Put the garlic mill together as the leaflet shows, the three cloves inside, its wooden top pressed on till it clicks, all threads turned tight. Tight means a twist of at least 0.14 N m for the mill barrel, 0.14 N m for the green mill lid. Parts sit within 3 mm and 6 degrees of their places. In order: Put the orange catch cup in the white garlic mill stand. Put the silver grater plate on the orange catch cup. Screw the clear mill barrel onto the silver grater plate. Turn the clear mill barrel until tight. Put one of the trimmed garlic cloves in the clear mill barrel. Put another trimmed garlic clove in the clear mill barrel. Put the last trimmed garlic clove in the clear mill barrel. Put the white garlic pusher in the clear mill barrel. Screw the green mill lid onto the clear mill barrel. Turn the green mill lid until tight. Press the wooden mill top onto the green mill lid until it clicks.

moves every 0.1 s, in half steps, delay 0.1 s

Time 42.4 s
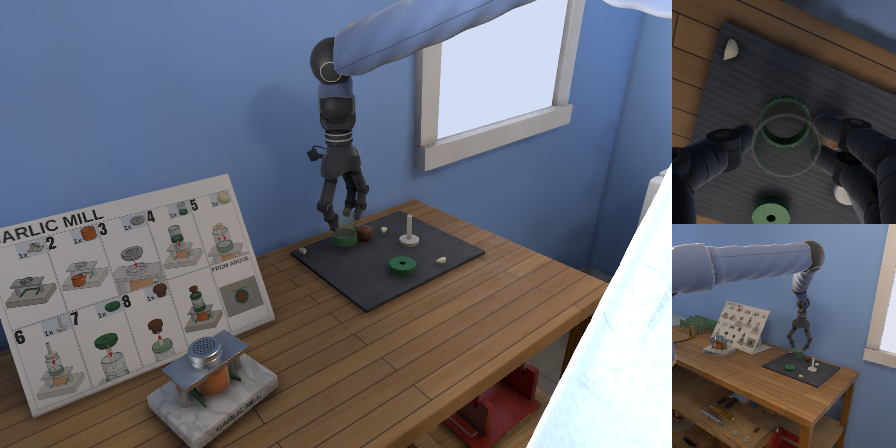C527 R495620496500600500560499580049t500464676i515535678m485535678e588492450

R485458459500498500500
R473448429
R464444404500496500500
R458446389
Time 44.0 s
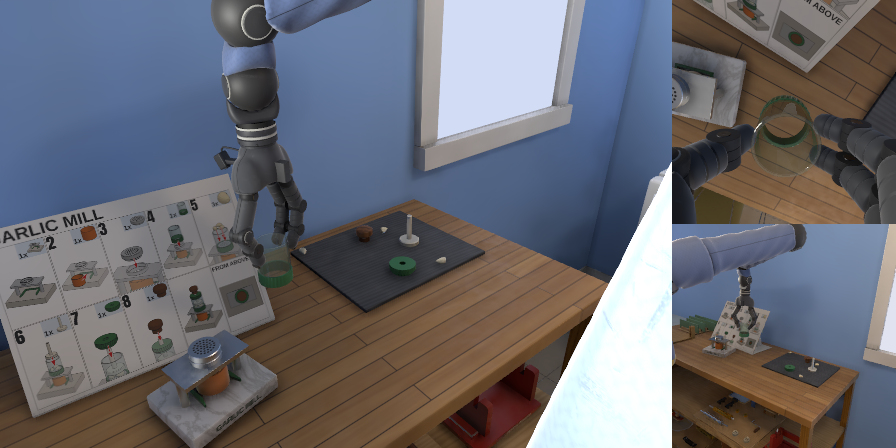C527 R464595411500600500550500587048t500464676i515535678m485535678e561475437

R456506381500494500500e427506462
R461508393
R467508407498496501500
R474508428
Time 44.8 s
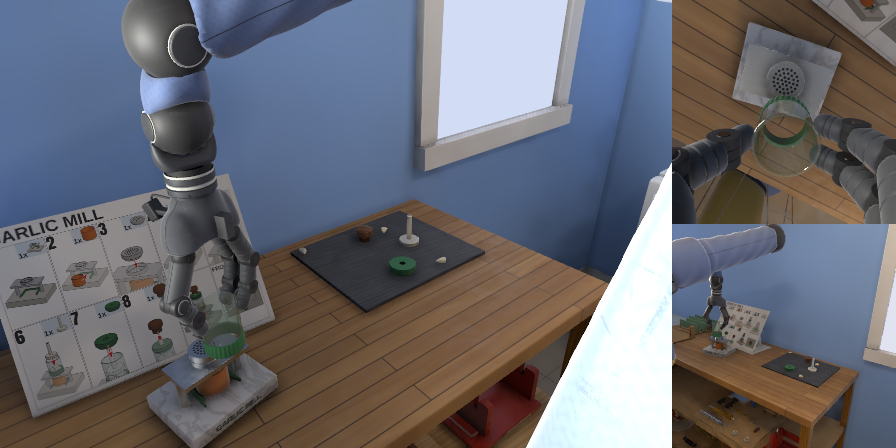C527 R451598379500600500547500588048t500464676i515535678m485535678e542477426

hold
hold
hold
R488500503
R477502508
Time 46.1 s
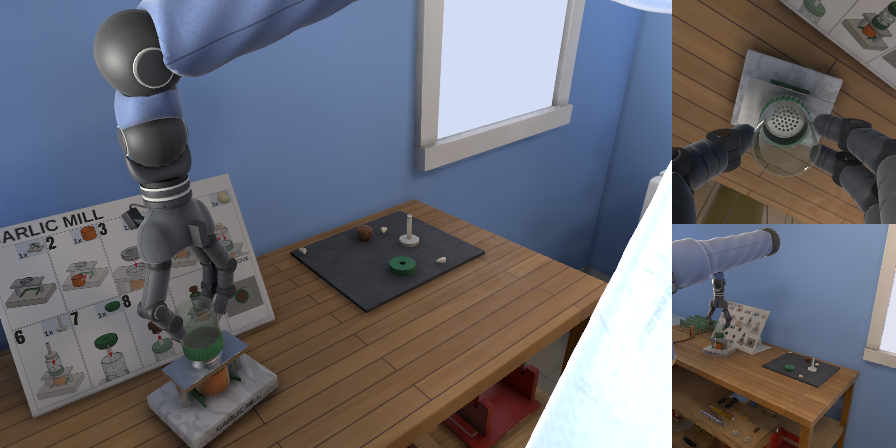C527 R442604384500600500547500589048t500464676i515535678m485535678e536482423

R501512498
R501508498
hold
hold
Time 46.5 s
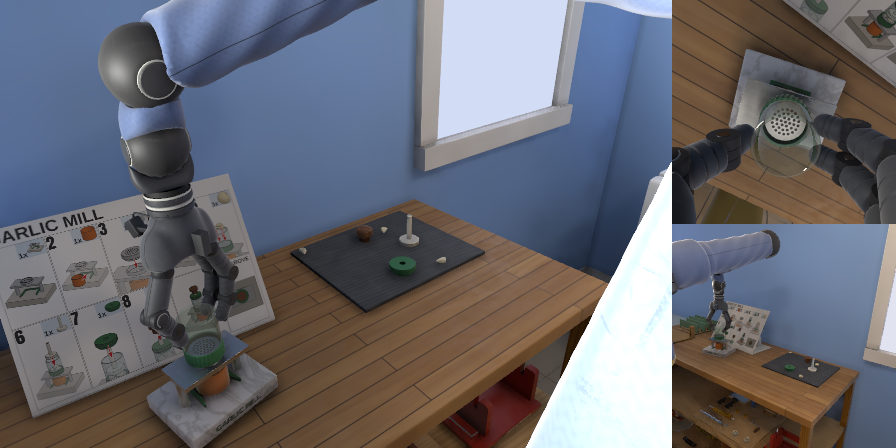C527 R442606384500600500546500589048t500464676i515535677m485534678e536483423

R499500498500516500500
R499500498500536500500
R502500499500564500500
R502500499500588500500
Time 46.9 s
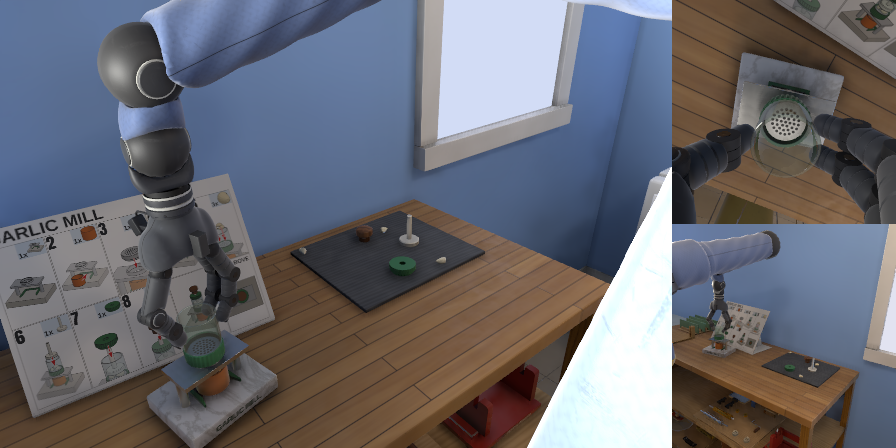C527 R442606384500600500561500579048t500464676i515535677m485535678e537486425

R500500500500600500500
R500500500500604500500
R500500500500604500500
R501500502500604500500
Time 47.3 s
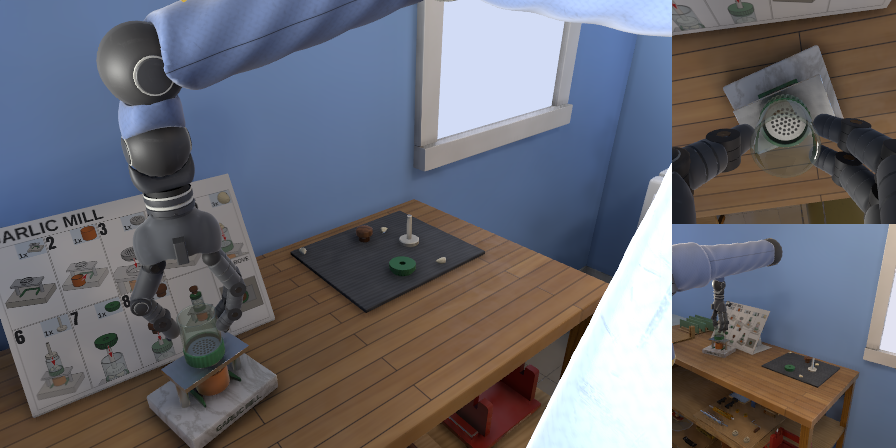C527 R442606384500600500598500519048t500464676i515535677m485534677e538495427

R501500502500600500500
R501500502500594500500e499528502
R502500501500592500500e500500500
R502500501500590500500e499490498
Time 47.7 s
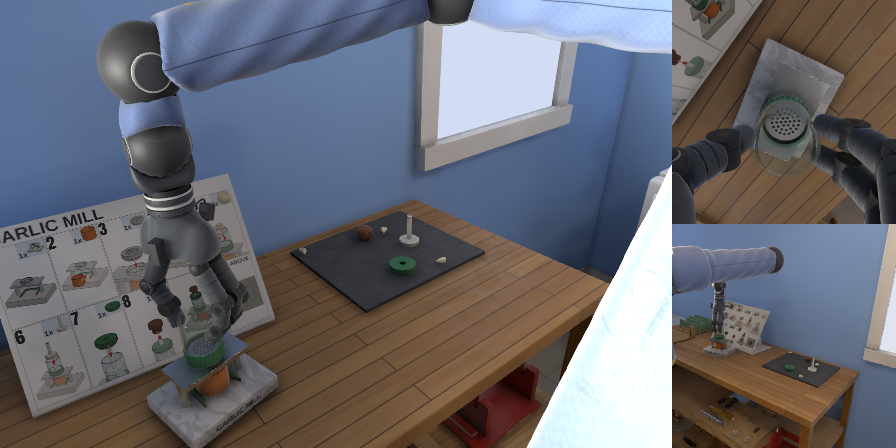C527 R441606384500600500587500450048t500464676i515535677m485535677e538499428

R502500501500590500500
R502500501500590500500
R503500503499590498500e500498500
R505500503499590498500e497490497
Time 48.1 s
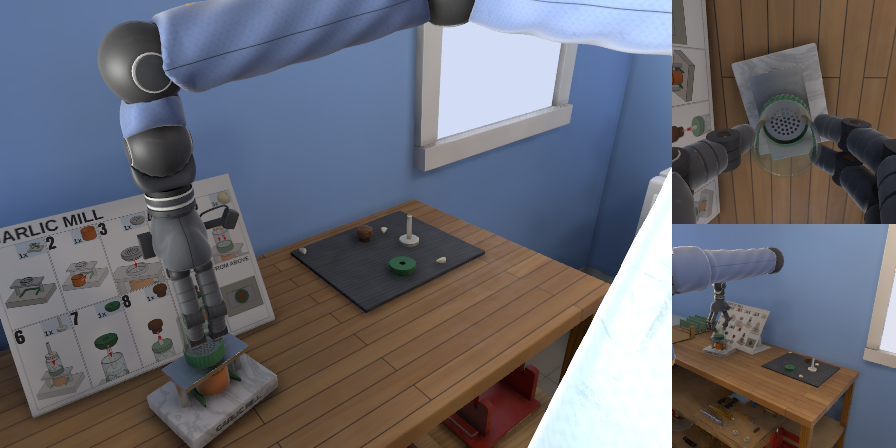C527 R442606385499600500537500407048t500464676i515535677m485535678e538500429

R504500501502590499500
R504500501500590500500e500502500
R504500501500594500500e499488498
R506500498502598499500
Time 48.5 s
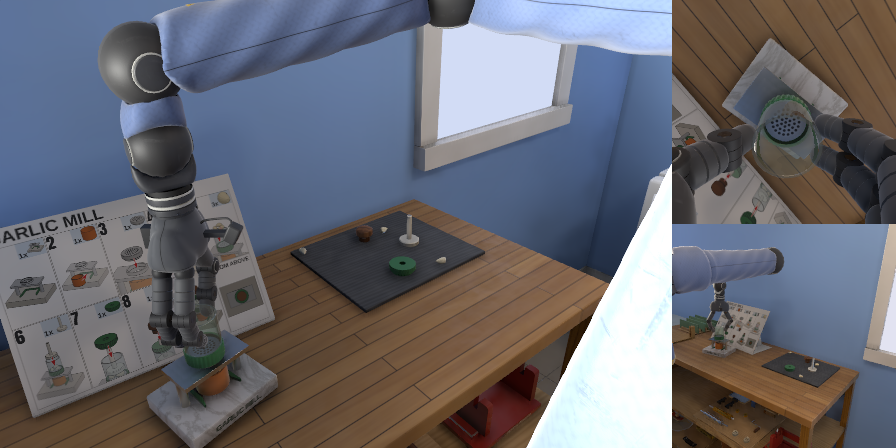C527 R442606385500600500464500407048t500465676i515536678m485536678e538499428

R506500498500598500500t500510498i500489498m500489498e503508503
R504500499500594500500e502496501
R504500499500592500500e500502500
R504500499500592500500
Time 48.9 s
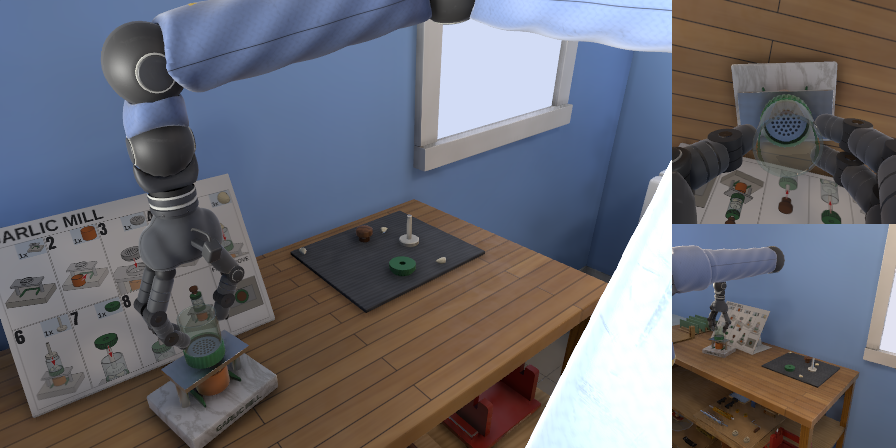C527 R442607385499600500413499451048t500465676i515536678m485536678e539499429

R504500499499590498500e500498500
R504500499499576498500t500505499i500495499m500495499e493462489
R503500497502556499500t500499500i500499500m500500501e494446487
R504498499500534500500t500498500i500502500m500502500e497460490
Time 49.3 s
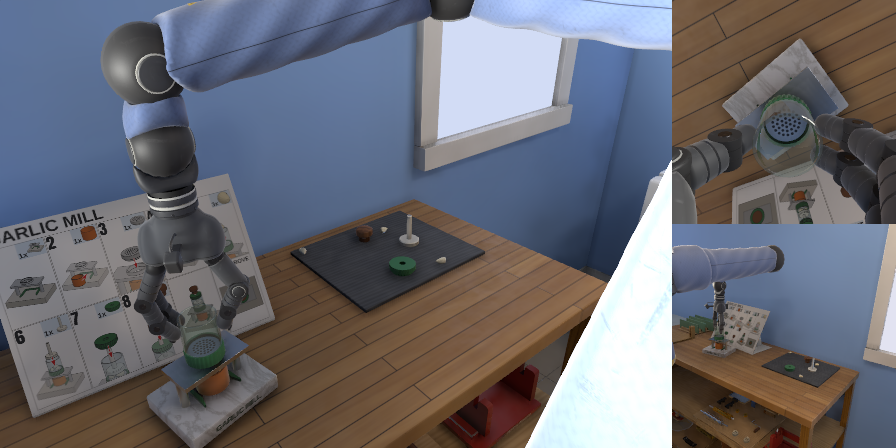C527 R443607384500600500400500500049t500465676i515537678m485536678e538494428

Rt500497500i500503500m500503500
Rt500496500i500504500m500503500
R502500499t500491500i500507500m500508500
Ri500508500m500506500
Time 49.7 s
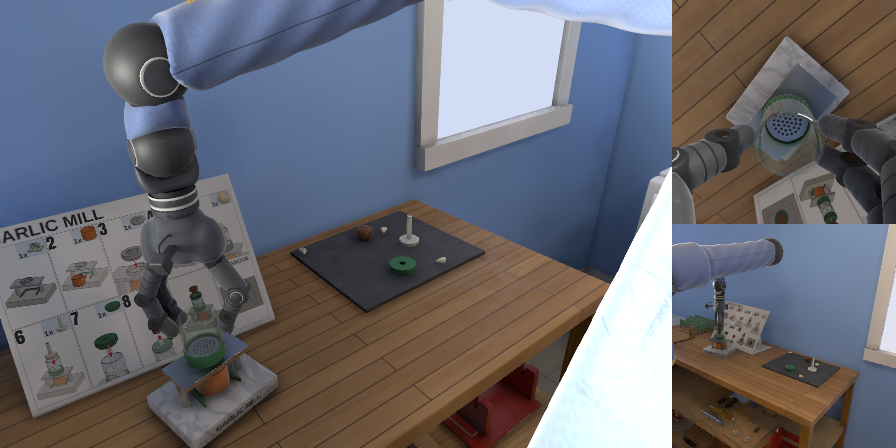C527 R443607385500600500401500510059t500460676i515541678m485541678e538491427

Ri500505500m500504500
R499496496502496499500i500501500
R499498496502482499500e492462486
R499498498500464500500i500498500e493446481
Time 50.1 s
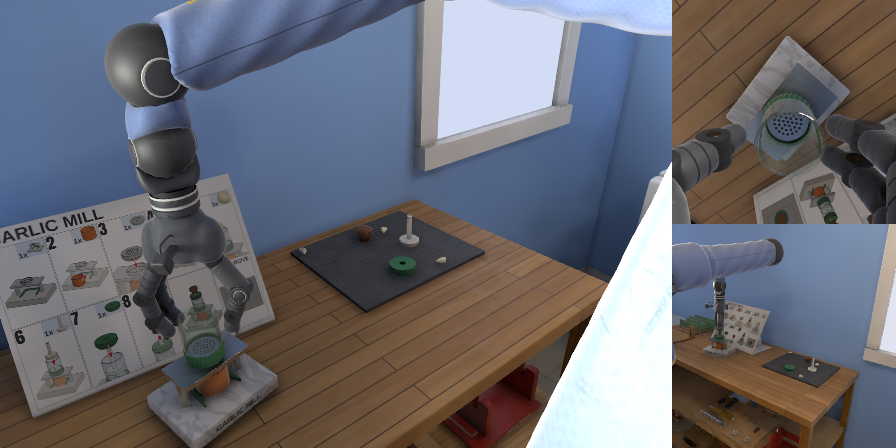C527 R443607385500600500400500505068t500455676i515546678m485545678e537488426

R499496498500434500500
R500498500500412500500
R499498502500406500500
R500498500500412500500
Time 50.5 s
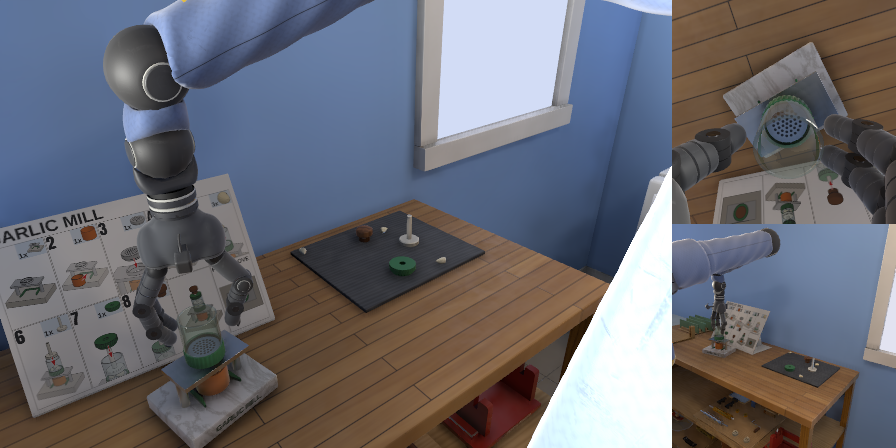C527 R443607385500600500409500458068t500455676i515545678m485545678e536479422

R499496498500410500500
R499498498500404500500
R498498499500400500500
R497498497500398500500
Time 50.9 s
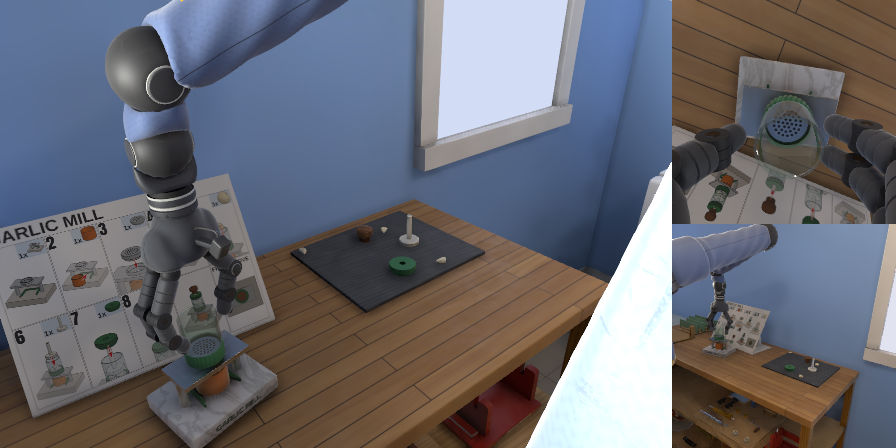C527 R442607385500600500466500406068t500454676i515545678m485545678e535473418

R498496499500394500500e491456473
R499496496498394501500
R499496496499394502500e489456468
R499498496501394502500
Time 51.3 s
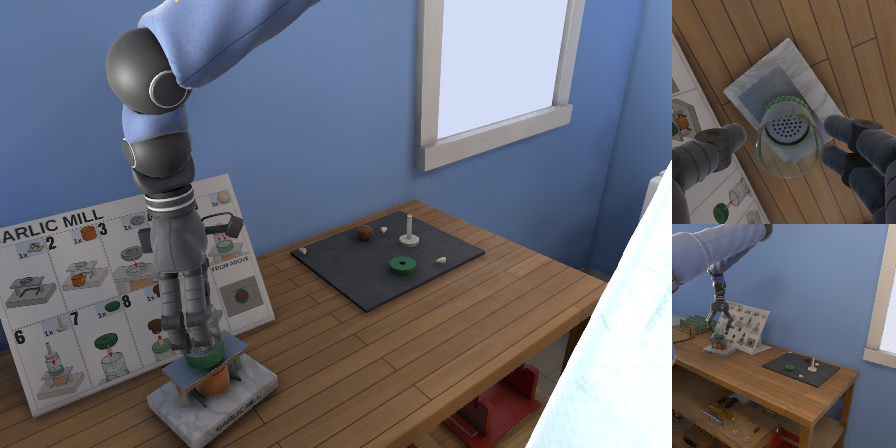C527 R442607385500600500542500409068t500454676i515545678m485545678e532463412

R499498496501394502500
R499498496500394500500e485460459
R499496498500396500500
R501496496501402502500
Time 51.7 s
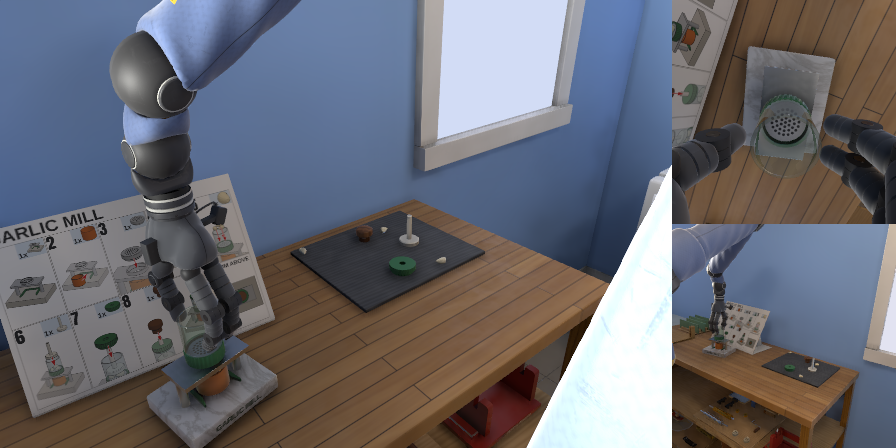C527 R442607385501600500590500456068t500454676i515545678m485545678e529453402

R503498495501408502500e486470464
R503498497500414500500e489482476
R501496496500414500500e498502501
R501498498498414501500t500501500i500498500m500498500
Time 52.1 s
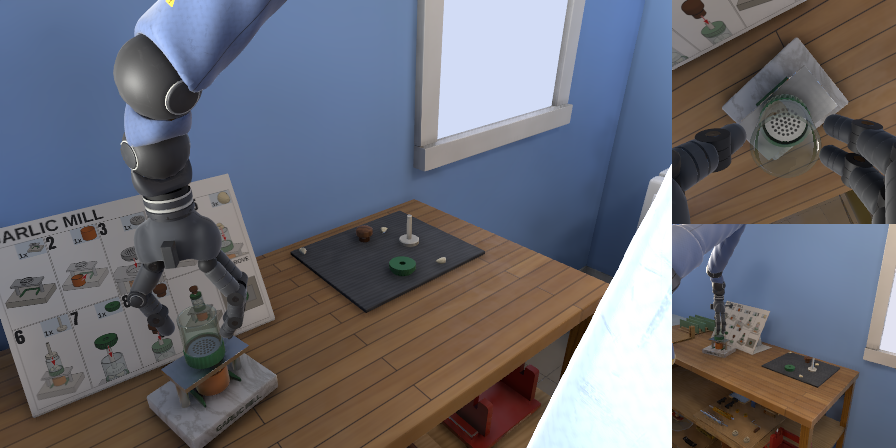C527 R442607384500600500596500530068t500454676i515545678m485545678e527449397

R502498499498416501500t500505500i500495500m500495500e498498494
R503498497500416500500e499500496
R503498495501422502500t500505500i500495500m500495500e503510512
R501496498501440502500t500505500i500495500m500495500e508522529
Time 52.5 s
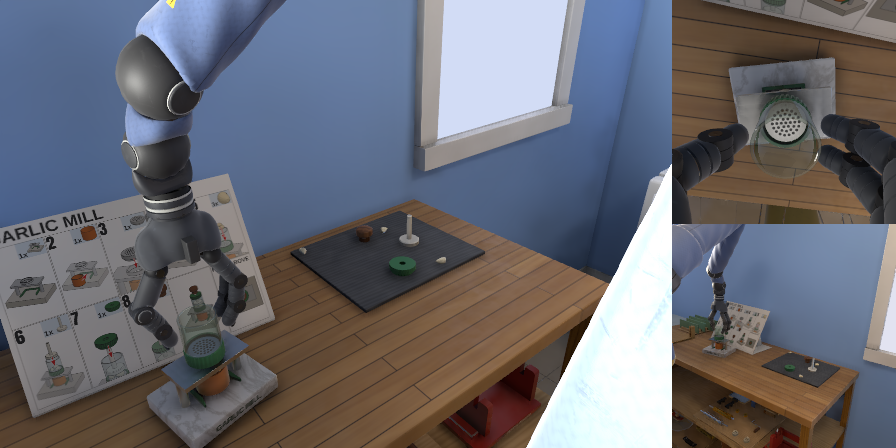C527 R442607384500600500561500579059t500459676i515540678m485540678e527448397

R502498499500460500500t500505500i500495500m500495500e509528535
Rt500505500i500495500m500495500
Rt500505500i500495500m500495500
R501498496502500499500t500500501i500500501m500499500
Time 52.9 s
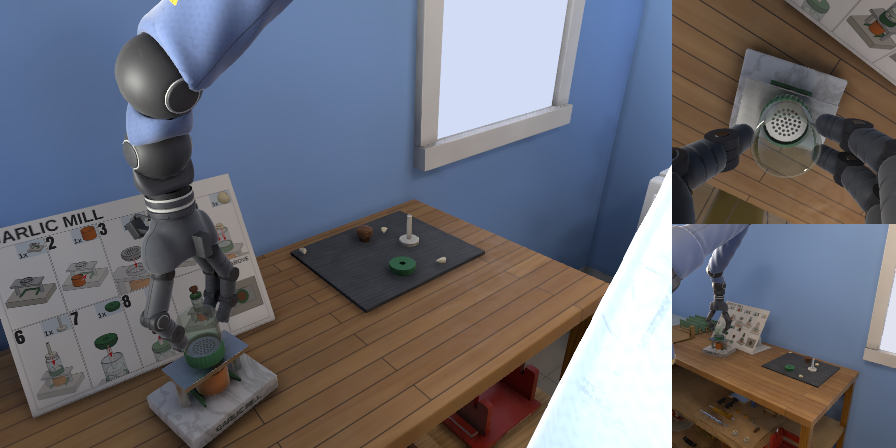C527 R442607384500600500546500589050t500463677i515536678m485536678e528451401

Rt500503499i500498499m500498499
R501498498500506500500t500507499i500495499m500495499e504518515
R501498498500520500500t500509497i500492498m500492498e510530530
R502498499500544500500t500508498
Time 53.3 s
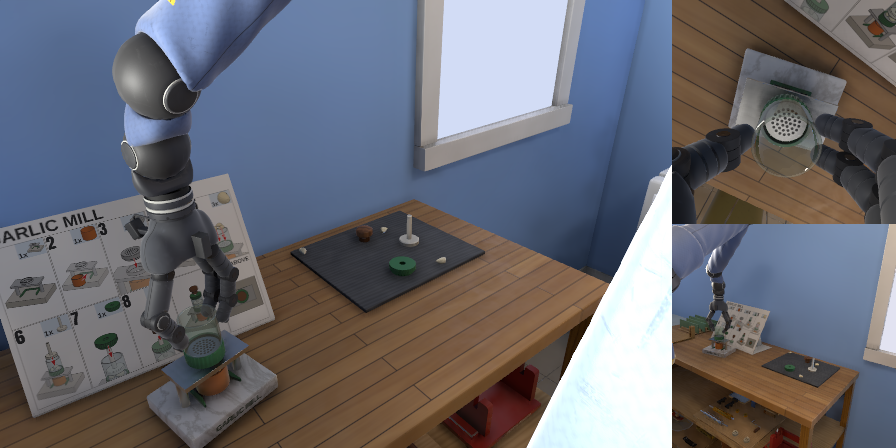C527 R442607384500600500549500587049t500464677i515536678m485536678e529454403

R500498500500572500500t500509498i500492499m500492499
R499498498500594500500
R500498500500604500500m500493499
R500498500500606500500e507550535
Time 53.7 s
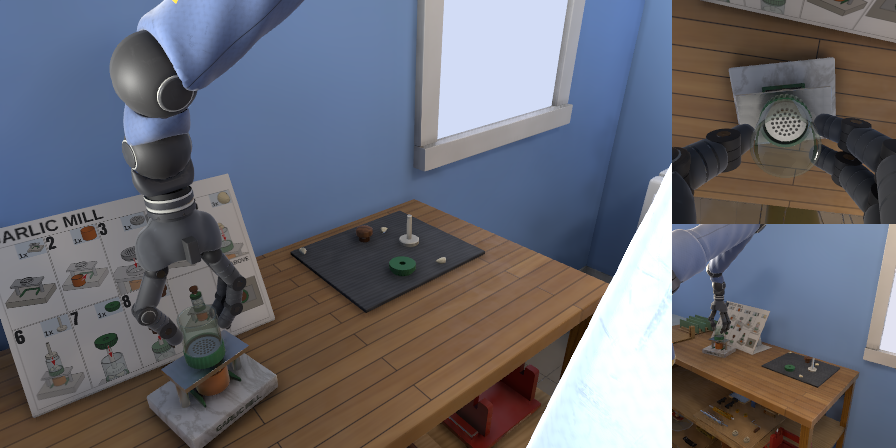C527 R442607384500600500592500539049t500464677i515535678m485534678e532462411

R500498500500606500500
R501498502500606500500
R501498502499606498500e507548527
R501498502499606498500
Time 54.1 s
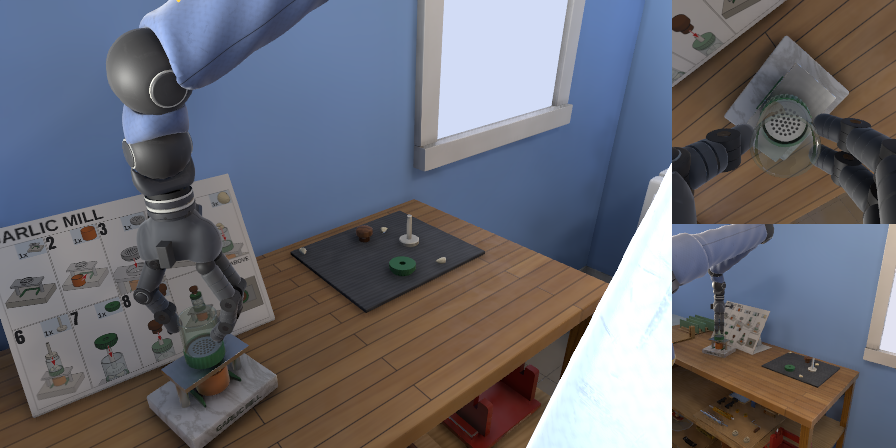C527 R442607384500600499593500463049t500464677i515535678m485535678e534472418

R502498501502604499500
R502498501502604499500
R502498501499602498500e505544519
R505498503499602498500
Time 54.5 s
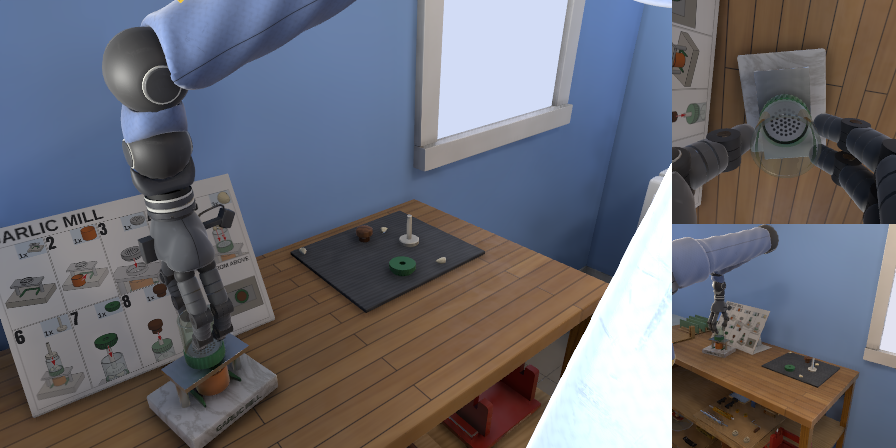C527 R442607385500600499541500409048t500464677i515535678m485535678e536482423

R504498501502602499500
R504498501502602499500
R506498500500602500500e506540513
R506498498500600500500
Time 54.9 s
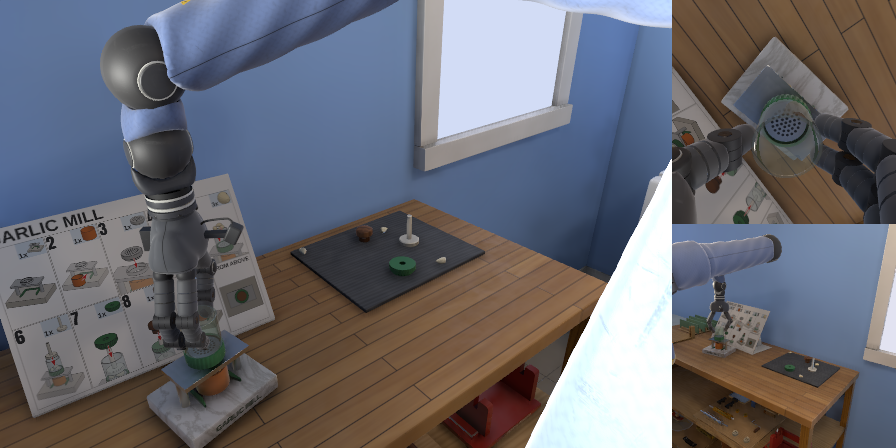C527 R442607385500600500477500403049t500465676i515536679m485536678e538491427

R506498498500600500500
R506498498499600498500
R505498497499602498500t500507498i500490498m500490498e499532504
R503498497501596498500
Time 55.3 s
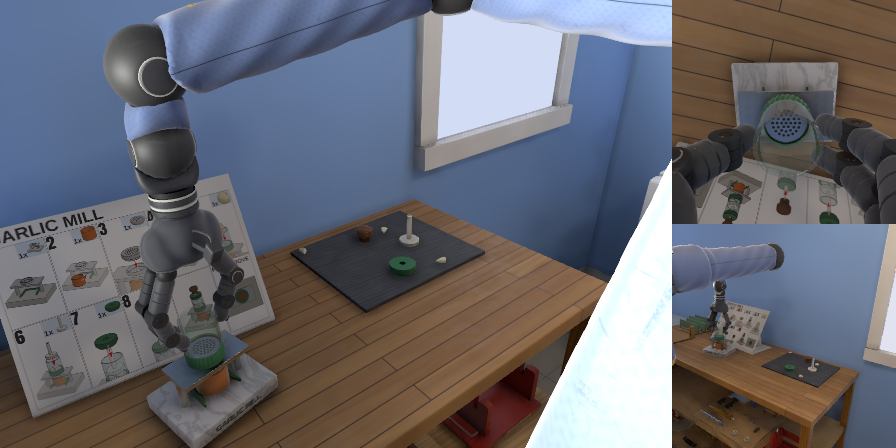C527 R442607385500600499412499452048t500465676i515537679m485536678e539498429

R503498497502590499500i500491498m500491498e498516501
R503498497500574500500t500503499i500496499m500496499e499488498
R503498497500554500500t500500501i500501500m500501500e495452489
R503498497500532500500t500498500i500502500m500502500e495454489
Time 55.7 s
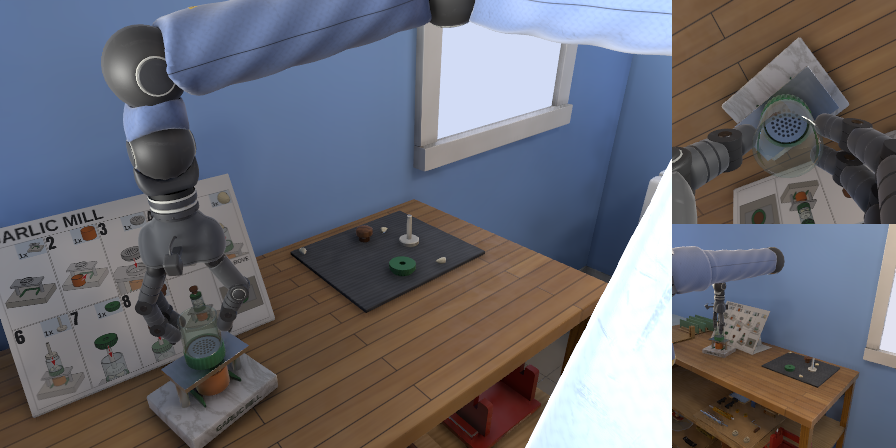C527 R443607385500600500400500501049t500465676i515537678m485536678e538496428

Rt500497500i500503500m500503500
Rt500496499i500504500m500504500
Rt500491500i500508500m500508500
Rt500492500m500506500
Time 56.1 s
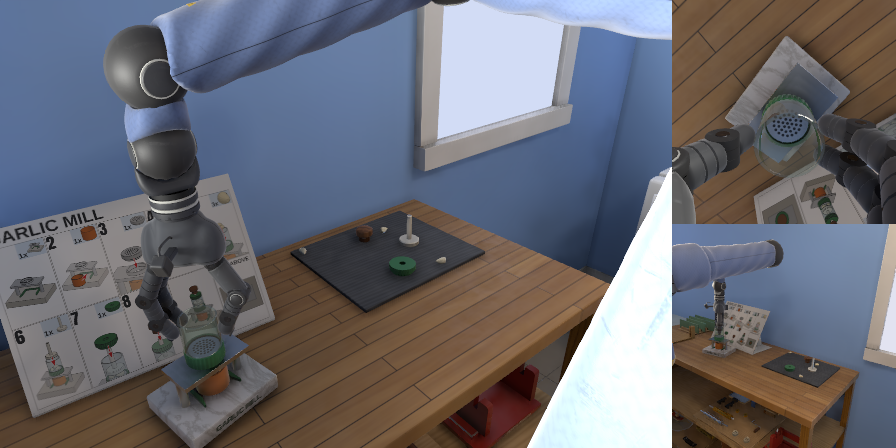C527 R443607385500600500401500511057t500461676i515541678m485540678e538493427

R499498498500490500500i500503500m500503500e496480493
R499498498500474500500e491454484
R499496498500448500500
R499496498500420500500e494462485
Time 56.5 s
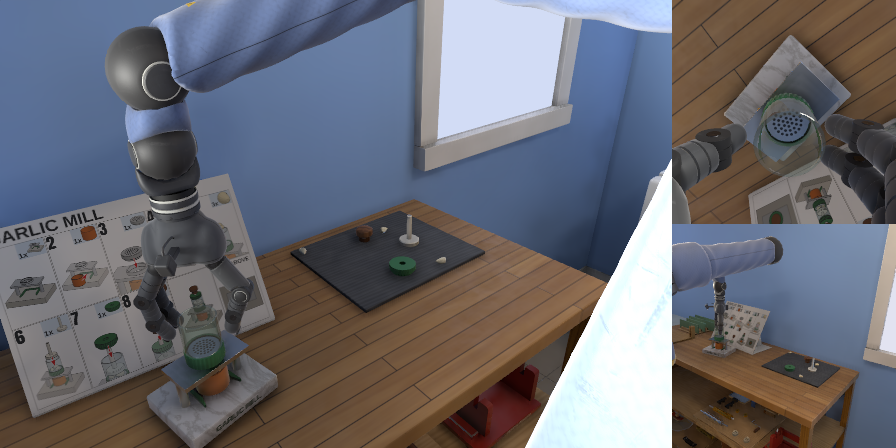C527 R443607385500600500400500497068t500455676i515546679m485545678e537486425

R500498500500406500500
R498496501500408500500
R499498498500412500500e495482491
R498498499501408502500
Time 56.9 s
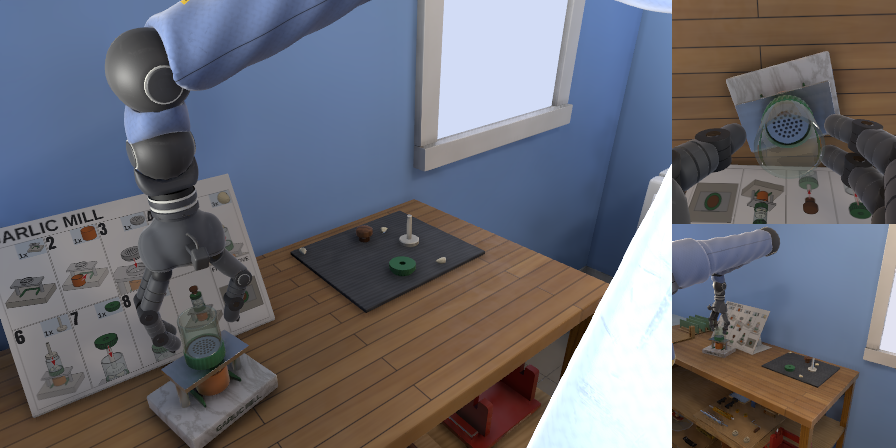C527 R443607385500600500428500431068t500454676i515545679m485545678e536479422

R498498499501402502500
R498496499500398500500e489460476
R499496498500396500500
R499498496500394500500e488456470
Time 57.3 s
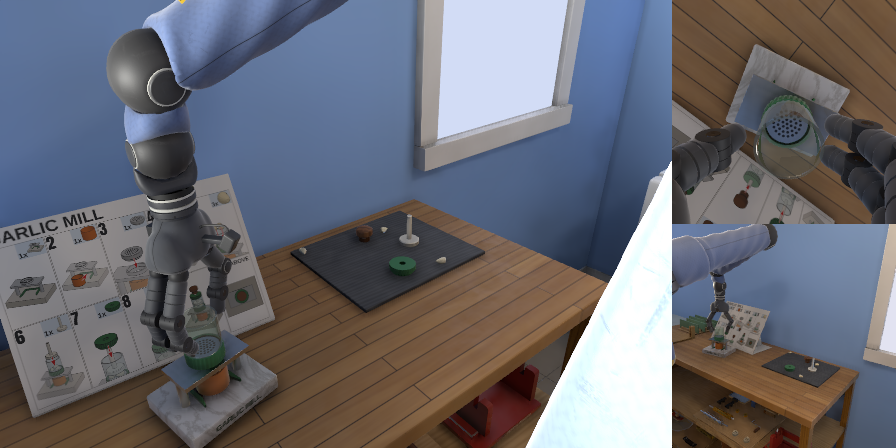C527 R442607385500600500485500401068t500454676i515545679m485545678e534471417

R499498496500394500500
R497496497501394502500e487456466
R499498496501394502500
R501498496500394500500
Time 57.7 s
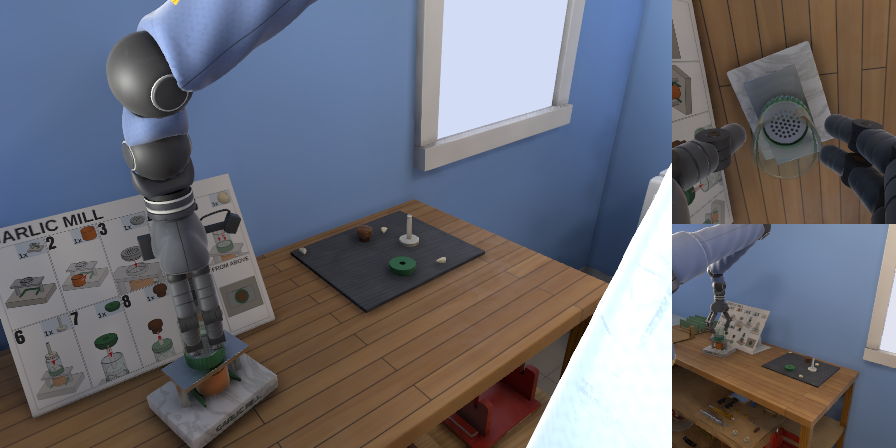C527 R442607385500600500566500425068t500454676i515545679m485545678e531461410

R501498496500394500500e485460459
R499496498500394500500
R501496496498392501500e486458454
R501496496499394502500
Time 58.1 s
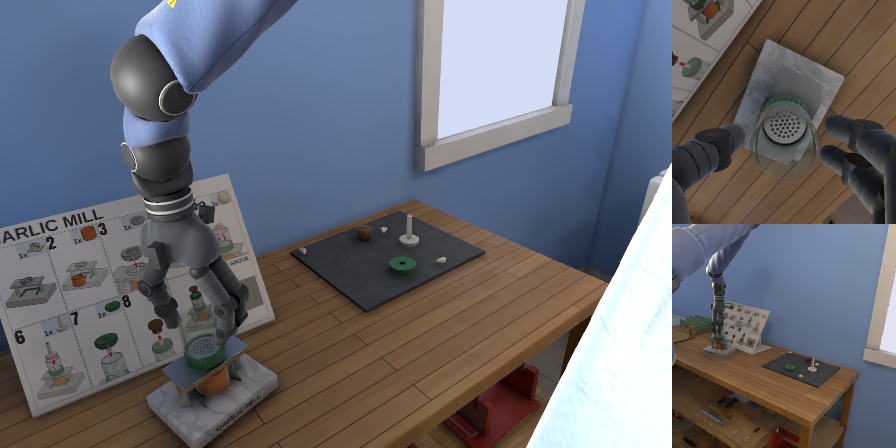C527 R442607384501600500600499494068t500454676i515545679m485545678e528451400

R501496498501402502500e493484481
R503498497500412500500t500502500i500497499m500497499e502506506
R503498497500416500500t500505500i500495499m500495499e501504504
R503500497500414500500i500495500m500495500e501504504
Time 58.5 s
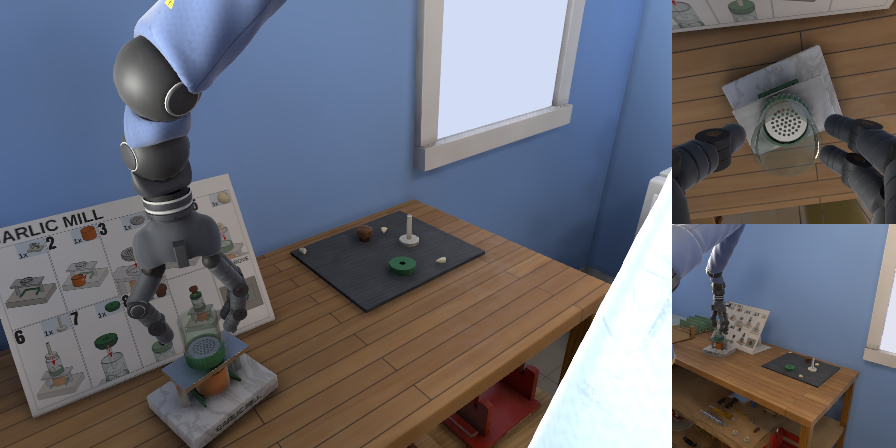C527 R442607384500600500585500552066t500455676i515544678m485543678e527449397

R501496498500424500500t500505500i500495500m500495500e502506508
R501498498500442500500t500505500i500495500m500496500e506520523
R501498498500464500500t500505500i500495500m500495500e507524527
R504500499500484500500t500505500i500495500m500495500
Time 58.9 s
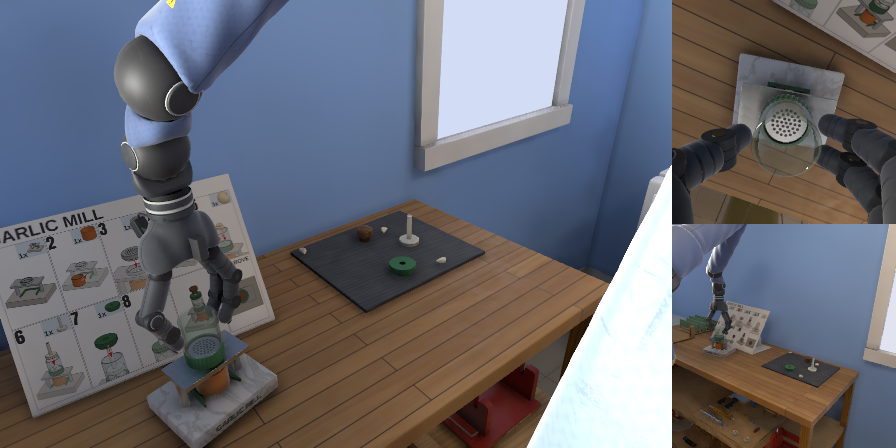C527 R442607384500600500548500588053t500462677i515538678m485537678e528451400

R501498498t500505500i500495500
R501498498500500500500t500502500i500499500m500499500
Rt500505499i500498500m500498500
R501498498500504500500t500508498i500495499m500495499e503512512
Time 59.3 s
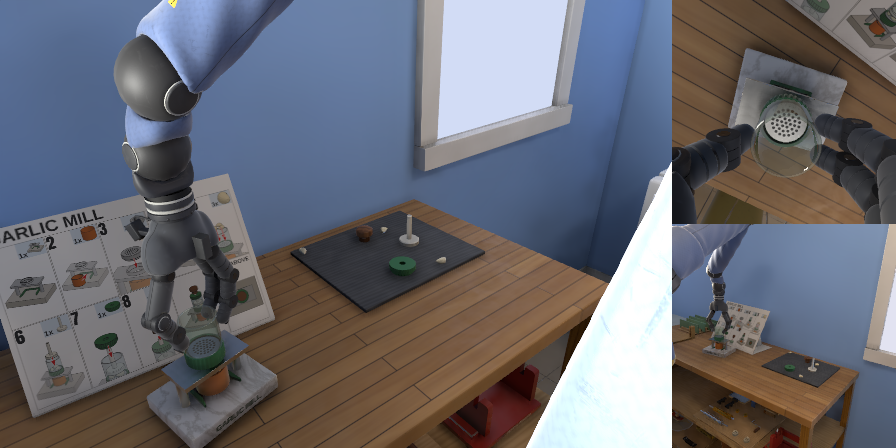C527 R442607384500600500546500589050t500463677i515537678m485536678e528451401

R501498498500514500500t500509498i500493499m500494499e506522523
R501498498500530500500t500510498i500492499m500492499
R500498500500548500500t500509498i500492498
R500498500500568500500
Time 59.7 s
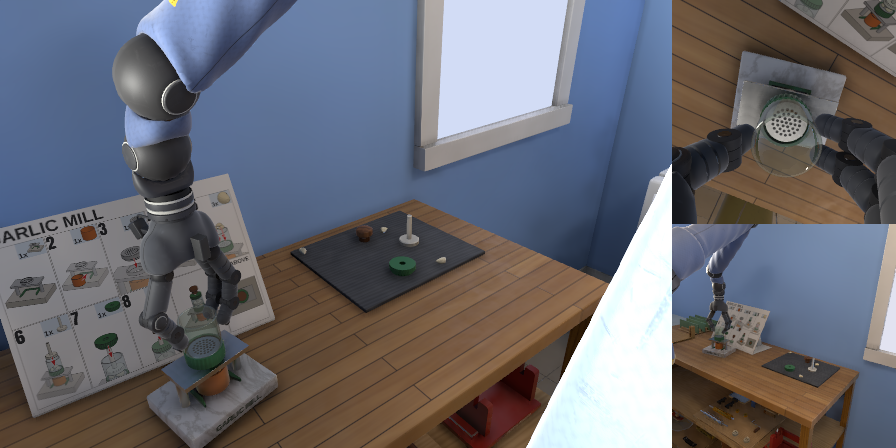C527 R442607384500600500559500580048t500464677i515536678m485535678e530456405

R500498500500588500500
R500498500500602500500
R500498500500606500500
R501498502502606499500e508548531
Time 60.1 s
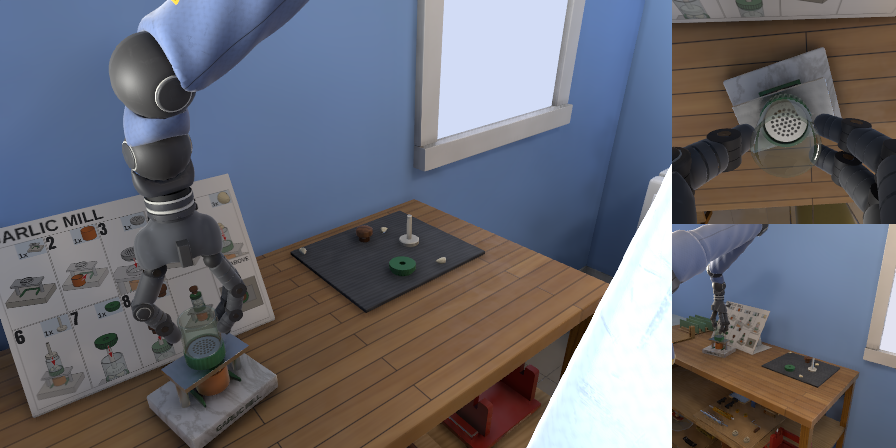C527 R442607384500600499596500527048t500464677i515535678m485535678e533465414

R501498502502606499500
R501498502499606498500
R502498501499608498500e507550527
R503498503500608500500
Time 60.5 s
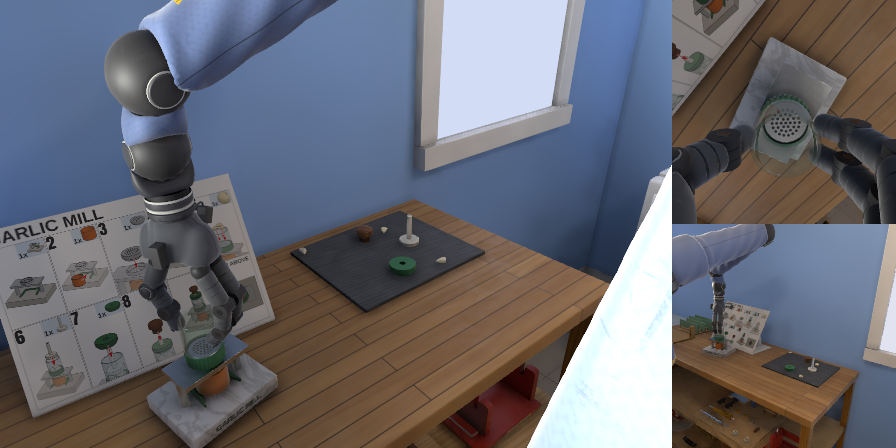C527 R441608384500600499587500451048t500464677i515535678m485535678e535475420

R502498501502604499500
R504498501501602498500e505544517
R504498501501602498500
R504498501500602500500
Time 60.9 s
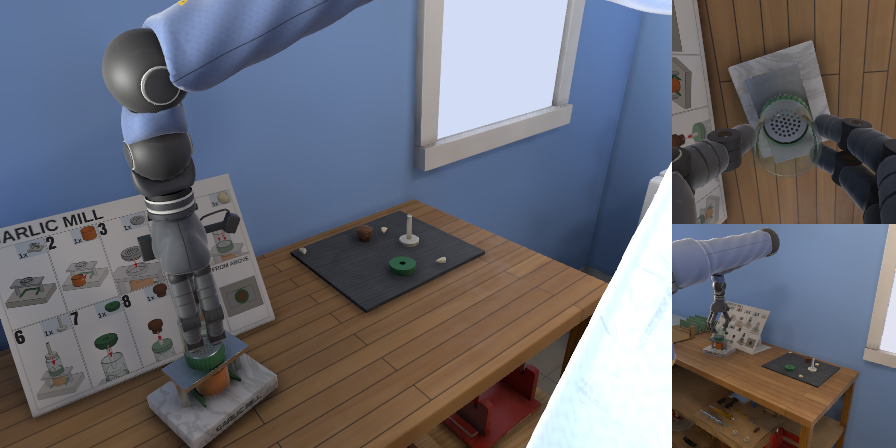C527 R442608385500600500520500402048t500464677i515536678m485535678e536485424

R506498500500602500500e509538516
R506498500500602500500
R506498498501600498500
R506498498499602498500
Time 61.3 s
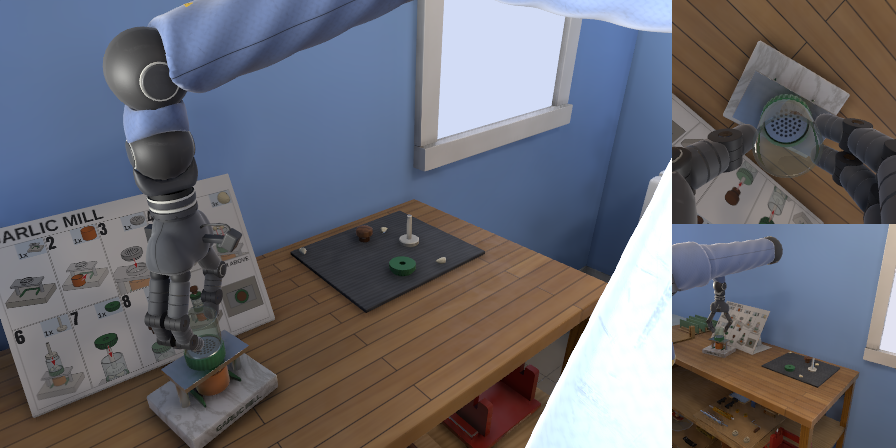C527 R442608385499600500456499410048t500465676i515537678m485536679e538493427

R505498497500602500500
R505498497500600500500e499534504
R503498497501596498500e496516499
R503498497499584498500e494476491
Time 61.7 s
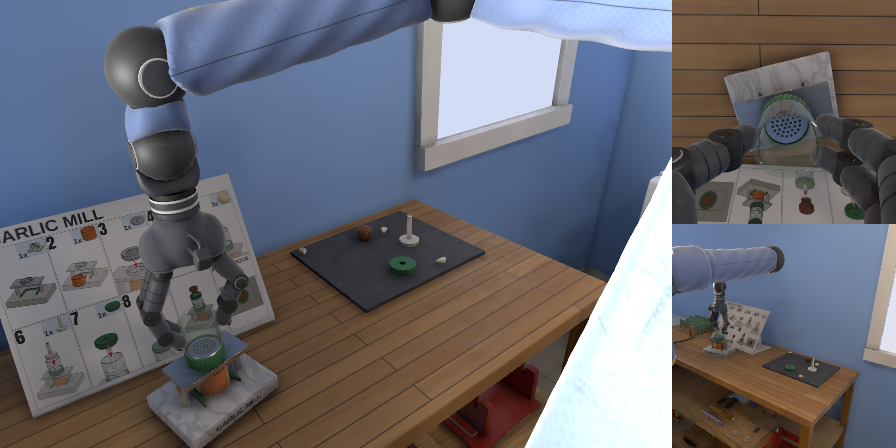C527 R443608385500600500404500471048t500466676i515537678m485536679e539500429

R501498498500568500500i500492499m500490497e494446487
R502498499500548500500e494444485
R502496499500530500500e494458487
R502496499500516500500
